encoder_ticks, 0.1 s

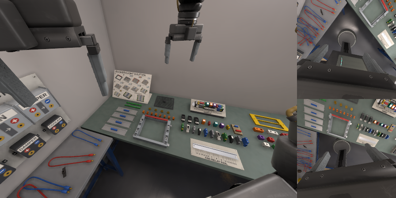R joints 151 11 -143 74 -84 65 126, 531 -262 1413, -1 0 -100, 0 -100 0, 110. L joints 161 14 -99 107 -74 69 -172, 313 80 1447, -1 0 -100, 0 -100 0, 110. Torso joints 840. Base. Head -14 39. Camera 141 -22 1547, 75 -19 -63, -25 -97 0
3762,2172,417,2890,1095,2784,3487,110,3882,2205,923,3262,1202,2829,86,110,840,0,0,2048,1884,2488

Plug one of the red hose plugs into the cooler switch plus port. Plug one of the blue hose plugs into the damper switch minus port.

3765,2176,424,2896,1094,2780,3493,110,3884,2207,928,3265,1202,2829,91,110,840,3,0,2051,1884,2488
